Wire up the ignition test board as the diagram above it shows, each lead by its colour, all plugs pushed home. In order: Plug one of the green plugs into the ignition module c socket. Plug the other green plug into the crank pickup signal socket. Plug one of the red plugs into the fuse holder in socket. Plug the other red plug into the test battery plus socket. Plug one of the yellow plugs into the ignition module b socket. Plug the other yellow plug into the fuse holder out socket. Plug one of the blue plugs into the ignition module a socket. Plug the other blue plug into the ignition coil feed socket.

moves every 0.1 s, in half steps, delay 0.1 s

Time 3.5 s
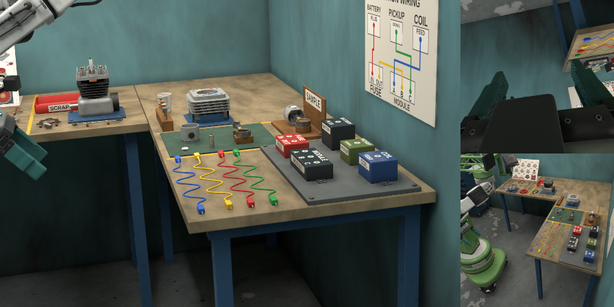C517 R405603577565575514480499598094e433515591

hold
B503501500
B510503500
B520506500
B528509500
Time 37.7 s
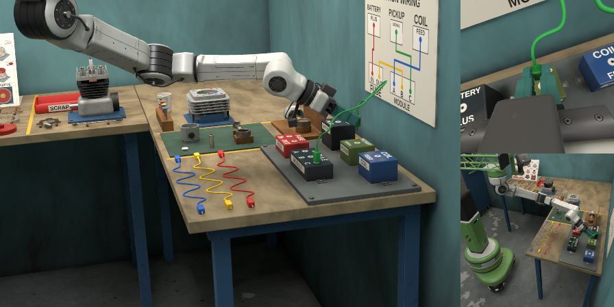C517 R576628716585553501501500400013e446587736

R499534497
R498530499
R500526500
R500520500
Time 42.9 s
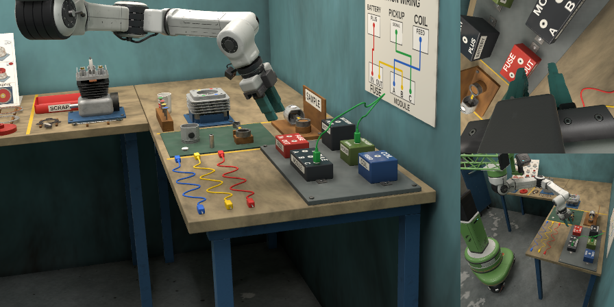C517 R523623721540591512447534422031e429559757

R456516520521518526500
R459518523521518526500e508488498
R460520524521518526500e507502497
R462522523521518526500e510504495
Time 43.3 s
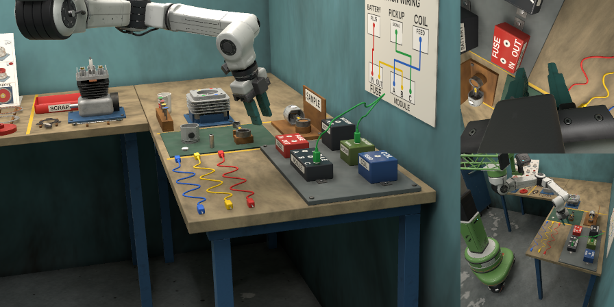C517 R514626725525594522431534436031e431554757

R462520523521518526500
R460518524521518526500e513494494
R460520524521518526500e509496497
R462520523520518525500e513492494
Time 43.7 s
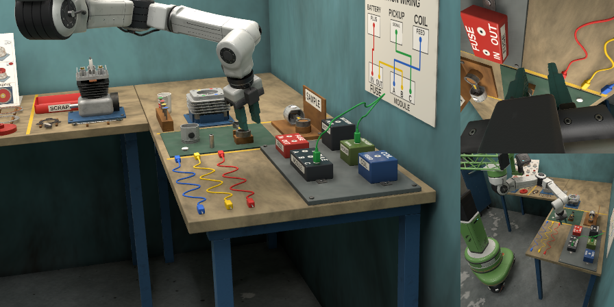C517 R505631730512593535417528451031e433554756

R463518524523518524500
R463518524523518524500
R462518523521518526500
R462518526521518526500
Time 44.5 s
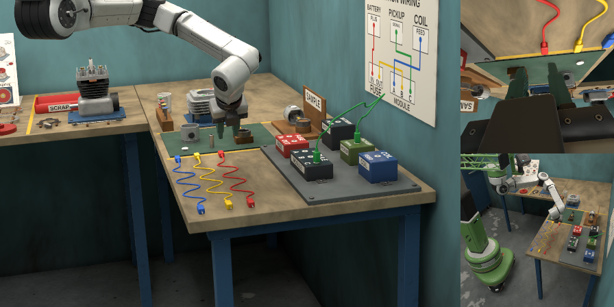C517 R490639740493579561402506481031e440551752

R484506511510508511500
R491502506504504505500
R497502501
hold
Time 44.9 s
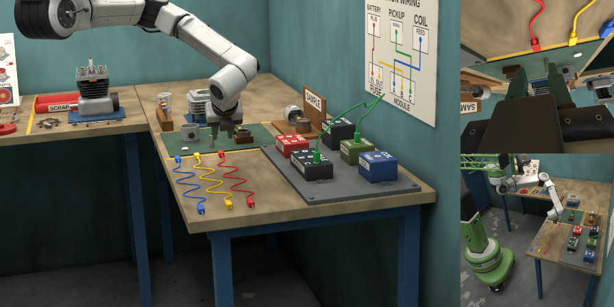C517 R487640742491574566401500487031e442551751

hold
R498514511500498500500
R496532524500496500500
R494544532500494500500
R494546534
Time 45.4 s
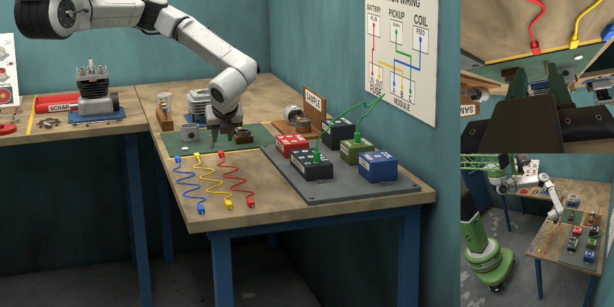C517 R487643745490574566401500485031e441553751

R494542527500498500500e499520497
R498532518500498500500e502514497
R499526509
R497522508
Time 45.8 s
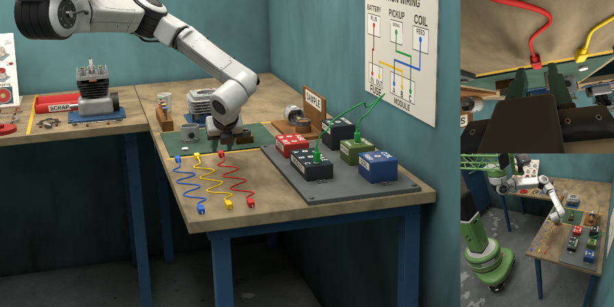C517 R486652750488574566401500483031e441558751

R497514505
R499504502
hold
R501498498500500500468
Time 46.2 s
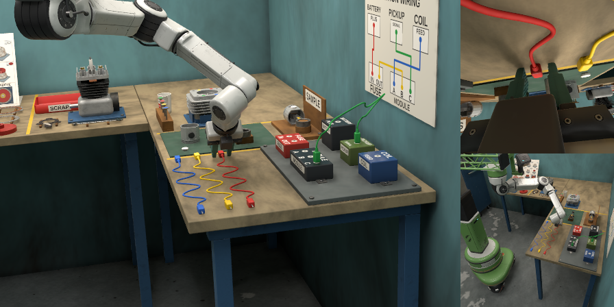C517 R485655751488574566402500483031e440560751

hold
hold
hold
hold
hold
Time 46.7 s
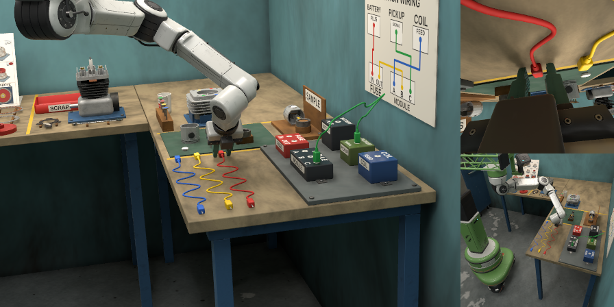C517 R486655751488574566402500483023e440560751

hold
hold
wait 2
Re494508501
Re482520505
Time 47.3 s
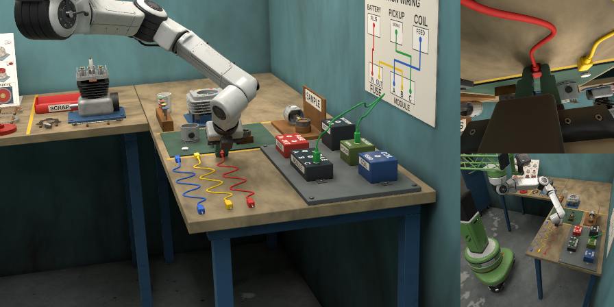C517 R486655751488574566402500483013e440560751

Re477530506
R500492500499498497500e476524508
R506472499495494492500e475502513
R513448499491490487500
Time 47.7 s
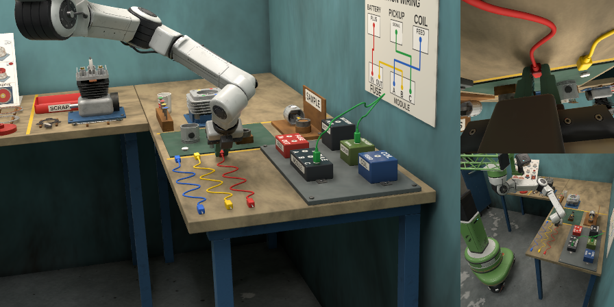C517 R486654751488575565402501482013e436565752

R517432499485486483500
R521428497481482478500
R521436497480480475500
R523452498480480475500
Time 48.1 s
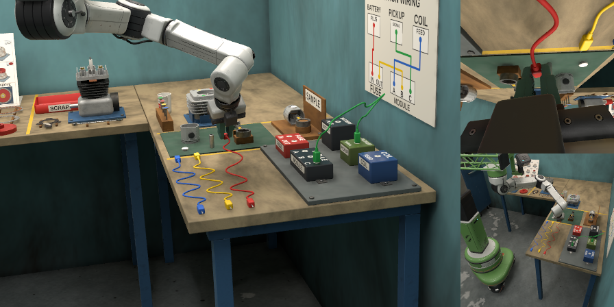C517 R490640751493583555405511470013e430559757

R524468496480480475500
R524480496480480475500
R524490496480478475500
R525496497480478475500
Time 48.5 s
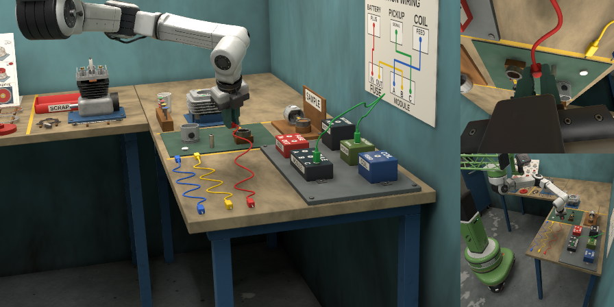C517 R495634750501591542414522454013e422559759

R525500497480480475500e473518504
R525498497480480475500e472522503
R525498497479480474500e471528500
R525498497479480474500
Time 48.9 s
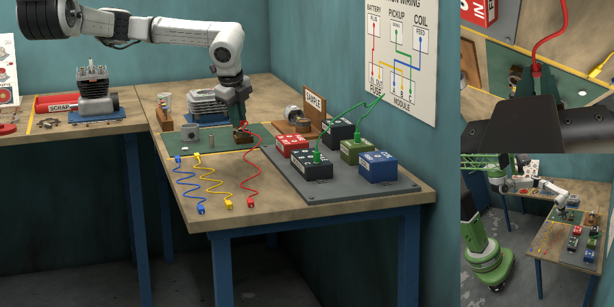C517 R500634749512595529427528438013e417563760

R525498497480480475500
R525496497480480475500
R525496497480480475500
R525496497480480475500
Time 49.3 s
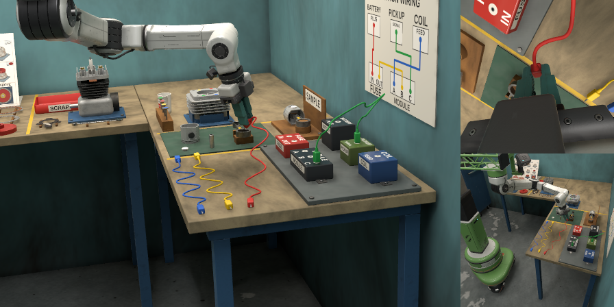C517 R505633749526595517443530424013e411570760

R525496497480480475500
R524494499480480475500
R527494498480480475500
R527494498480480475500
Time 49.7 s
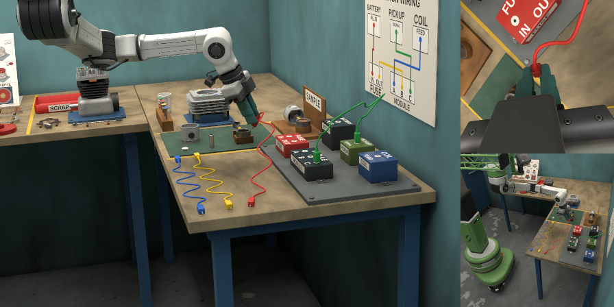C517 R511632749540591509460526412013e406578758

R527494498480480475500
R526494500480480475500e479538484
R526494500480480475500e480538483
R528494501480480475500e484540480
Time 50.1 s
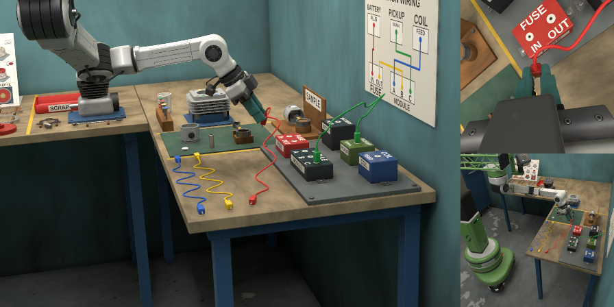C517 R517631749555583503477518404013e402586754

R533496500480480475500e494542477
R540502500482480476500e504540476
R548506500484482480500
R550510499488486482500
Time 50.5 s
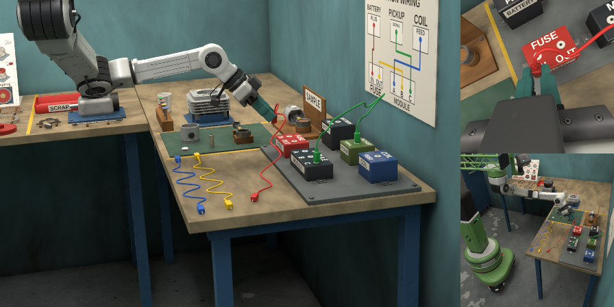C517 R524631749568573501494507400013e401594750

R548508500490490486500
R535508501492492490500
R519502500
hold
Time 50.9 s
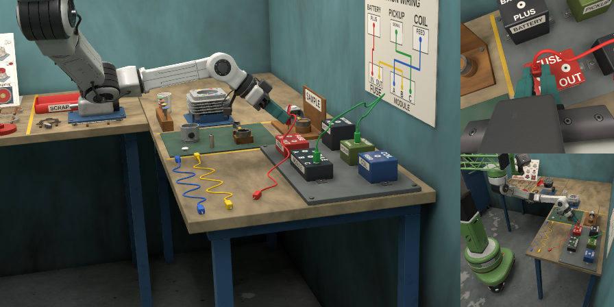C517 R533633749574567501501500400013e407599746

hold
hold
hold
hold
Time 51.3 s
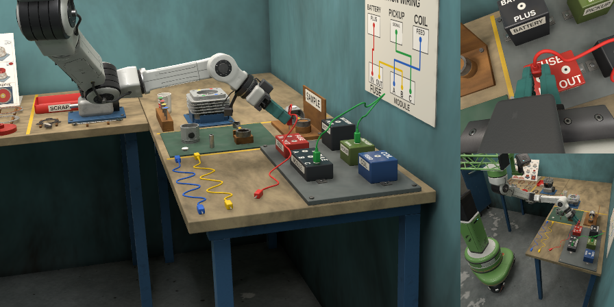C517 R533633749574567501501500400013e407599746

hold
hold
hold
hold
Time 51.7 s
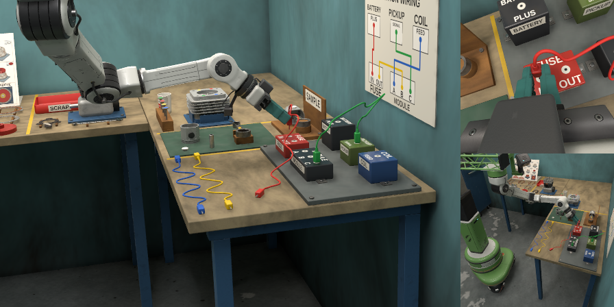C517 R533633749574567501501500400013e407599746

R497514501
R497528501
R498530499
R500520500
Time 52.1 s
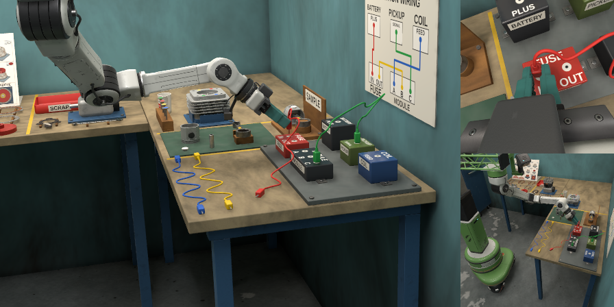C517 R533637749574567501501500400013e407601745

R500516500
R498516499
R498514499501500503500
hold
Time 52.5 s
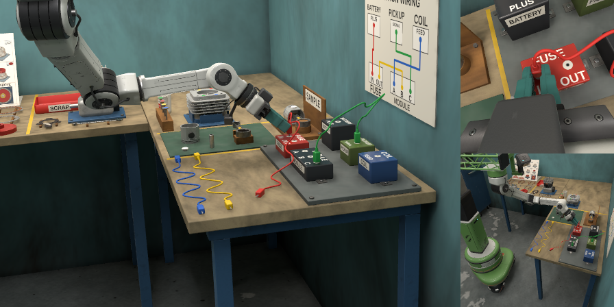C517 R533640749575566501501500400013e406603743

hold
R498516499500500504500
R498526499
R497536498499500509500e509496501
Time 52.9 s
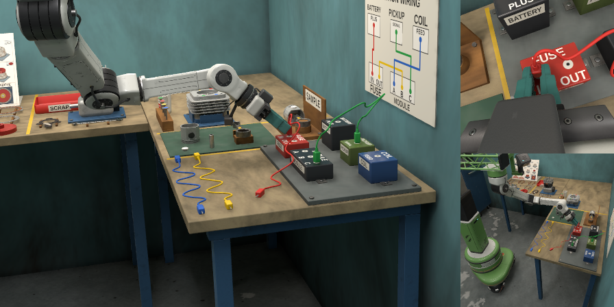C517 R533640749575567501501500400013e407603743

R497542498500500512500
R495536497501500513500
R495534497
R497524498499500509500
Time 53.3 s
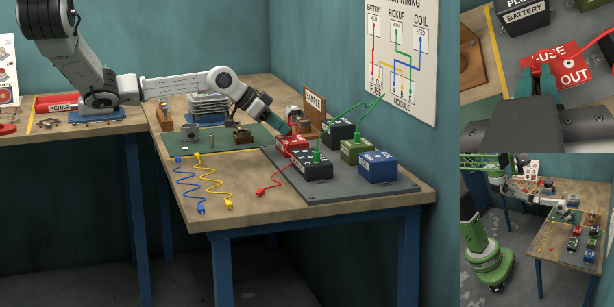C517 R533641749575566501502500400013e407602743

R498512499498500506500
R498504499501500503500
R500498500
R500496500
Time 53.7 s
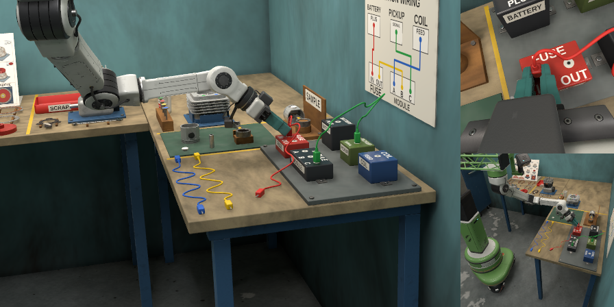C517 R533641749575566501502500400013e406603743

R500496500500502500500
hold
hold
R500496500500500500518
hold
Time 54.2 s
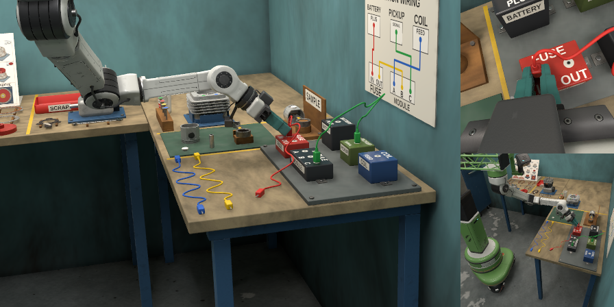C517 R533641749574567501501500400013e407602743

hold
hold
hold
hold
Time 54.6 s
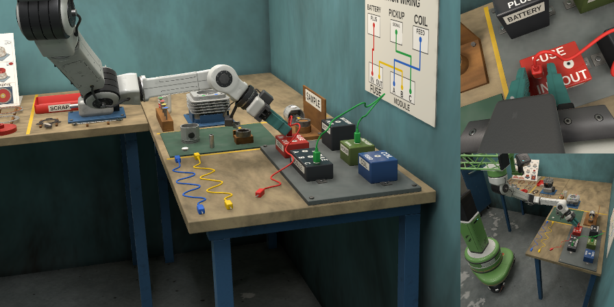C517 R533641749574567501501500400031e407602743

R498500499
hold
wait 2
R488480500497496505500
R477456499492492512500
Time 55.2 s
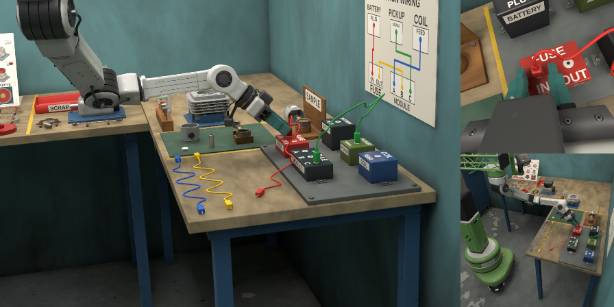C517 R533641749574567501501500400031e407602743

R467430500488488518500
R459418497485486524500e501444539
R459422490483484527500e508440539
R463438481482482529500e518446531
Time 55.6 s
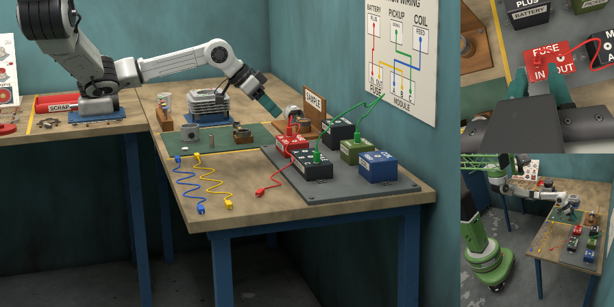C517 R525626748564577501511492401031e406595749

R472468465480482530500e530460517
R482492455479482529500e539472506
R487510446479482529500
R490518441482484529500
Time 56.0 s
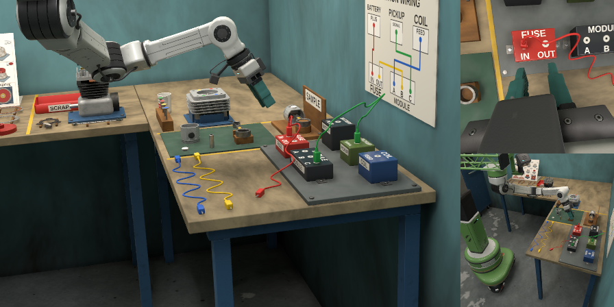C517 R520621741547588496527481405031e411586753

R491520440482484529500
R491522440482482529500
R491520440482482529500
R491520440482484529500
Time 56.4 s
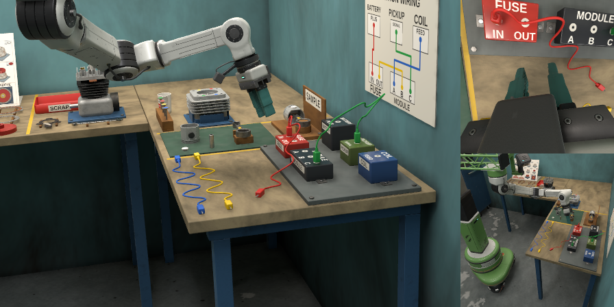C517 R518625728529595489543476413031e420586751

R491518440480484527500
R493518441480482527500e541504481
R491518440482482529500
R491518440482482529500
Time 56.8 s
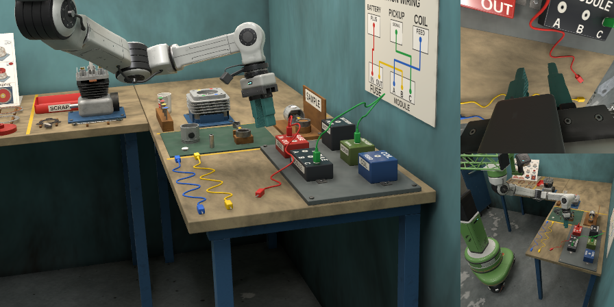C517 R516629716511597477559475423031e429587747

R492516438480482527500
R493516441482484529500
R491516440482484529500
R492516438483482527500
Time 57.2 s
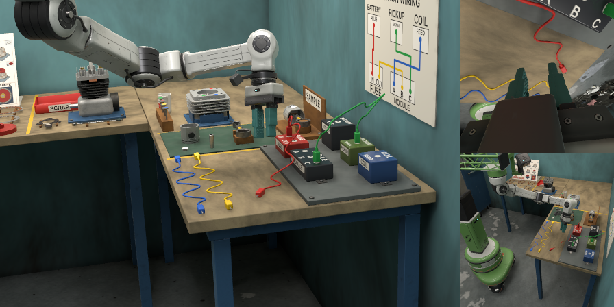C517 R515633703494593465572479434031e437589741

R494516439481482526500
R494516439480482527500e522516469
R494514439482482529500
R494514439482484529500
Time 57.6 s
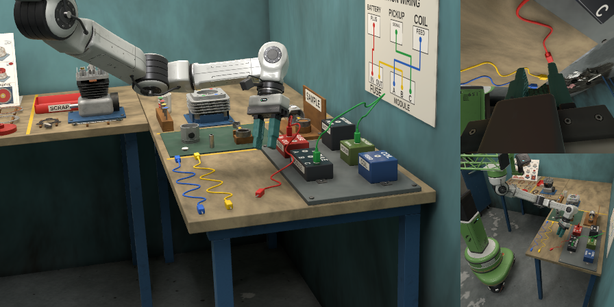C517 R513636690482585451584487447031e442593734

R493514441481484526500
R494512446483484522500
R495508459488488518500
R498506473491492513500
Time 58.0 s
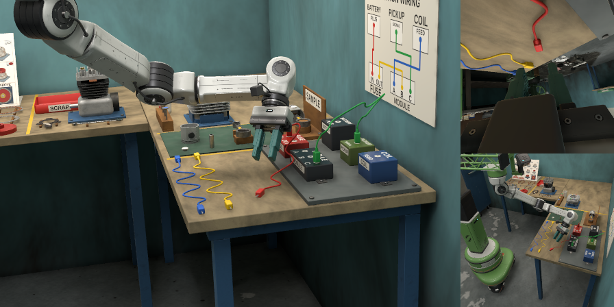C517 R512639678474574438591497458031e446598727

R499502487
hold
R500498500500500500500
hold
R499502497
R495516490497500501500
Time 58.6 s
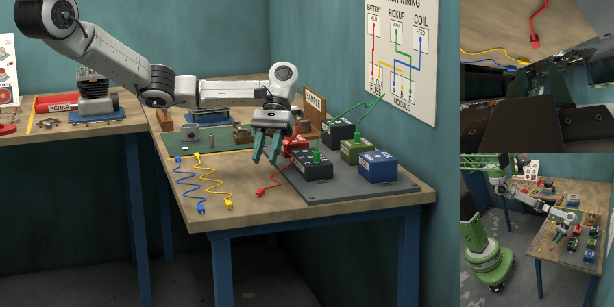C517 R512639676472571436592500460031e447599724

R491532480
R490546472496500502500
R489548469496500502500
R490544475
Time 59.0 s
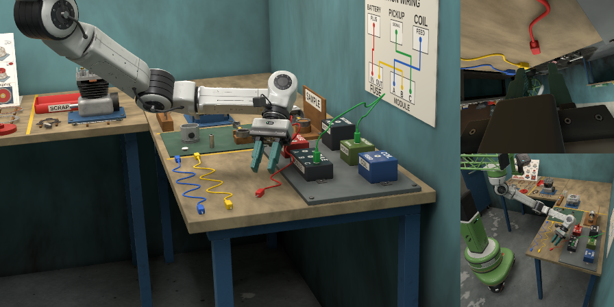C517 R511645672471570434592500460031e446603722

R493534486498498499500
R497526491498498499500e495506497
R497522493
R498514496
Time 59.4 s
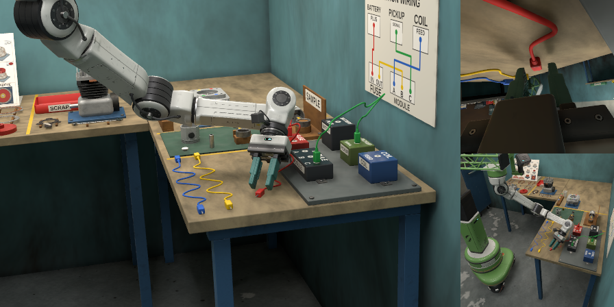C517 R509653668471568433592500461031e444606719

hold
hold
R500498500500500500468
hold
hold
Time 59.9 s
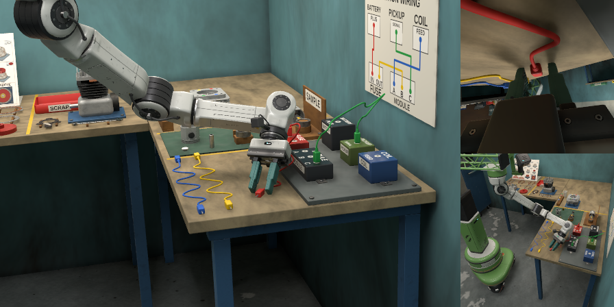C517 R509655668471568433592500461031e444606719

hold
hold
hold
hold
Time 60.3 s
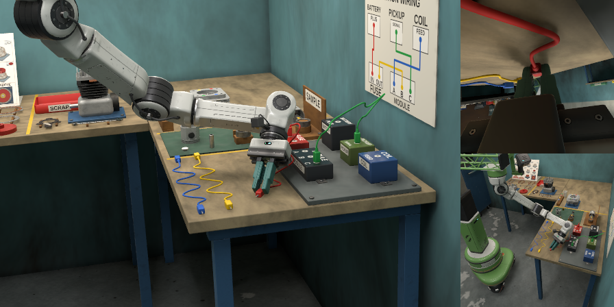C517 R509655668471568433592500461013e444606719

hold
R503478509505502496500
R507454519512504493500
R514432533518506488500
R519422541522506484500
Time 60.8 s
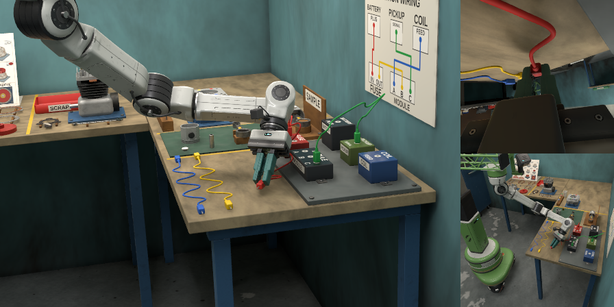C517 R510649670473573437591499459013e444604721

R523424553527508480500
R524436558530508479500e512444544
R528454563530508479500e510446540
R529468566529508478500e507452533
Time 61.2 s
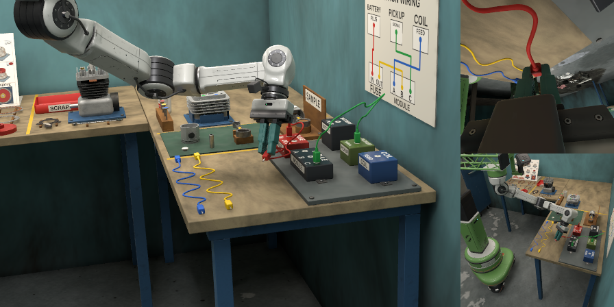C517 R515634682482587454588494454013e446595729

R530480567530510479500
R530482567530508479500
R532484568531508477500
R531484570531508477500
